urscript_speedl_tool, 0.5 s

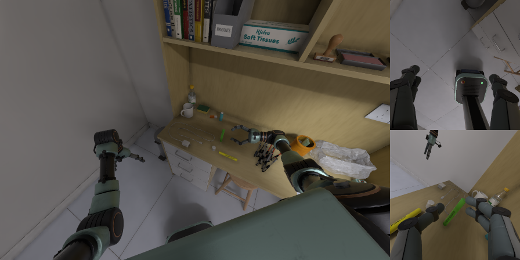R 236 625 498, -96 17 24, 11 -55 83, 39, tips 0 -29 146, 12 28 147, -12 28 147. L -367 670 326, 0 100 0, 96 0 28, 126, tips 0 75 145, 12 -74 147, -12 -74 147. Camera 1512, 0 76 65, 100 0 0

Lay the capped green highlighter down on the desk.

speedl(in_tool([-0.081, -0.003, 0.095, -0.82, 0.06, 1.05]), a=5) # right
rq_move(207) # right
set_thumb([0.000, 0.011, -0.002]) # right
set_index([0.000, -0.010, -0.001]) # right
set_middle([0.000, -0.010, -0.001]) # right
speedl(in_tool([0.000, 0.000, 0.000, 0.00, 0.00, 0.00]), a=5) # left
rq_move(0) # left
set_thumb([0.000, 0.000, 0.000]) # left
set_index([0.000, 0.000, 0.000]) # left
set_middle([0.000, 0.000, 0.000]) # left
